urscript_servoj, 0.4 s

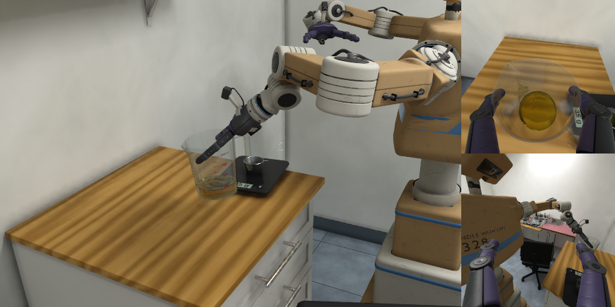R joints 88 34 -69 82 -48 72 149, 349 -57 363, -53 85 -7, 85 53 3, 126, tips 0 -74 146, 0 74 147. L joints 130 77 -124 129 -60 -33 -124, 465 436 187, 76 11 -64, 19 -98 5, 109, tips 0 61 147, 0 -65 148. Torso joints 536. Camera -119 1306 612, 48 -78 -39, -86 -50 -5
servoj([1.5320, 0.5999, -1.2127, 1.4314, -0.8298, 1.2480, 2.5962]) # right
rq_move(0) # right
set_thumb([0.000, -0.074, 0.146]) # right
set_index([0.000, 0.074, 0.147]) # right
servoj([2.2631, 1.3425, -2.1577, 2.2464, -1.0387, -0.5716, -2.1719]) # left
rq_move(34) # left
set_thumb([0.000, 0.061, 0.147]) # left
set_index([0.000, -0.065, 0.148]) # left
set_torso([0.536])

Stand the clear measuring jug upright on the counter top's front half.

servoj([1.5344, 0.5994, -1.2179, 1.4261, -0.8295, 1.2536, 2.5928]) # right
servoj([2.1659, 1.5805, -2.1822, 2.1155, -0.7450, -0.5181, -2.7221]) # left
rq_move(64) # left
set_thumb([0.000, 0.022, 0.145]) # left
set_index([0.000, -0.013, 0.147]) # left
